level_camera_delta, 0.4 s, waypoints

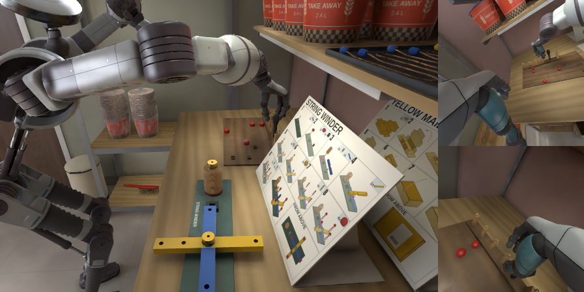R 215 410 1032, 0 100 1, 92 0 39, 31, tips 21 33 153, 34 85 154, 9 83 155. L -249 203 1147, 0 100 0, -91 0 -41, 119, tips 21 14 152, 30 -130 154, 6 -130 154. Camera 1406, -1 47 88, 100 2 0

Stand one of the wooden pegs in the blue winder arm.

R500524501500500500487t501511498i499494499m500494498 L500500500
